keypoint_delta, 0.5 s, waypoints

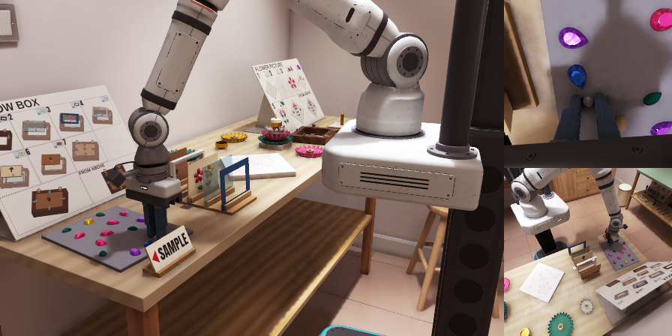R -199 421 873, 0 100 0, -84 0 54, 16. Base. Camera 1200, 0 31 95, 100 0 0

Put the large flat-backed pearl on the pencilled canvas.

R500500499495501504505501497
